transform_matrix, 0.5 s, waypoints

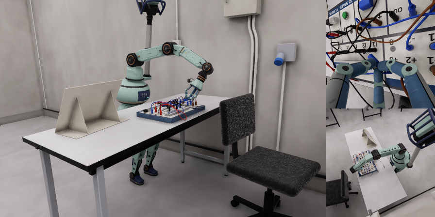R 567 -77 850, -36 -45 -82, 52 63 -57, 5, tips 0 -18 147, 7 -1 142, -7 -1 142. Base. Camera 1470 -1468 1174, -62 75 -23, 78 63 -3
matrix: -0.776 0.521 -0.355 0.567 0.631 0.634 -0.448 -0.077 -0.008 -0.572 -0.820 0.850; gripper: 0.005; thumb: 0.000 -0.018 0.147; index: 0.007 -0.001 0.142; middle: -0.007 -0.001 0.142
base: 0.000 0.000 0.000

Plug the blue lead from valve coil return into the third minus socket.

matrix: -0.423 0.835 -0.352 0.563 0.842 0.218 -0.494 -0.077 -0.336 -0.505 -0.795 0.883; gripper: 0.010; thumb: 0.000 -0.017 0.147; index: -0.010 -0.004 0.130; middle: 0.011 -0.003 0.131
